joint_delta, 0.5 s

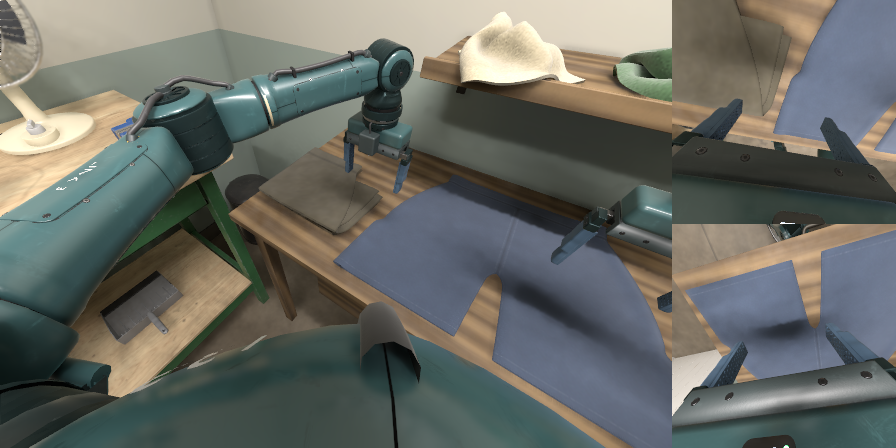R joints 92 82 -80 128 -82 100 -106, 330 -332 956, 0 0 -100, 46 89 0, 110. L joints 89 4 -83 60 85 -96 28, 547 -1 920, 0 0 -100, -46 -89 0, 110. Torso joints 331. Base. Head 9 49. Camera 107 12 1256, 65 10 -75, 15 -99 0

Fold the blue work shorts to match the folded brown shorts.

R502497516496511514502500 L507499507498502490500500 T449 B500500500 E499499
